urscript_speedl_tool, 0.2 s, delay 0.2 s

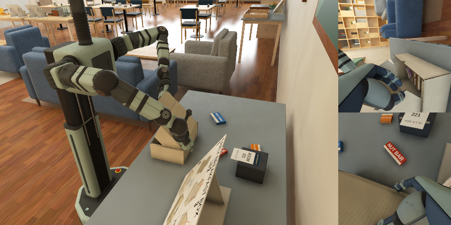R 34 648 830, -28 52 81, 63 74 -25, 81, tips 13 -9 104, 20 83 106, 6 87 105, -8 34 56. L -20 617 1072, 53 74 -42, 54 9 84, 9, tips 12 -30 103, 19 -51 104, 4 -53 104, -9 -35 49. Base. Camera 761, -2 52 85, 100 4 0

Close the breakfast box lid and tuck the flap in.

speedl(in_tool([0.000, 0.000, 0.000, 0.00, 0.00, 0.00]), a=5) # right
rq_move(0) # right
set_thumb([0.000, 0.000, 0.000]) # right
set_index([0.000, 0.000, 0.000]) # right
set_middle([0.000, 0.000, 0.000]) # right
set_ring([0.000, 0.000, 0.000]) # right
speedl(in_tool([0.023, -0.077, -0.094, 0.24, 0.88, -0.40]), a=5) # left
rq_move(251) # left
set_thumb([0.004, -0.021, -0.002]) # left
set_index([0.000, 0.015, 0.000]) # left
set_middle([-0.001, 0.015, 0.000]) # left
set_ring([0.000, 0.000, 0.000]) # left
set_base([0.000, 0.000, 0.00])
